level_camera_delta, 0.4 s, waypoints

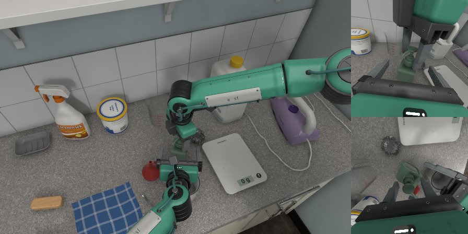R 33 668 438, 1 100 0, 46 -1 -89, 60. L 33 684 409, 5 31 95, 100 -1 -5, 110. Camera 1717, 2 78 63, 100 -3 0

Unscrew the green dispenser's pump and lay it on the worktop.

R499518500500500500500 L500500500
